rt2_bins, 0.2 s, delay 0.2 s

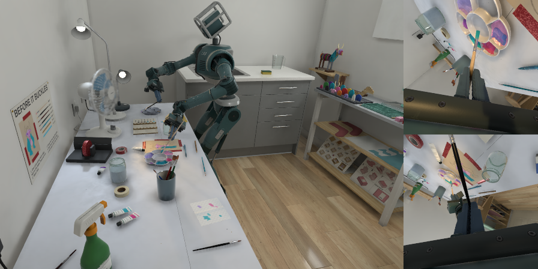R 449 275 205, -14 76 -63, -63 -56 -53, 3. L 421 617 109, 33 81 -49, -82 -1 -58, 7. Base. Camera 572 1831 685, -23 -88 -42, -97 23 3

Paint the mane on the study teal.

0 128 128 128 128 128 128 255 123 97 126 128 128 128 255 128 128 128
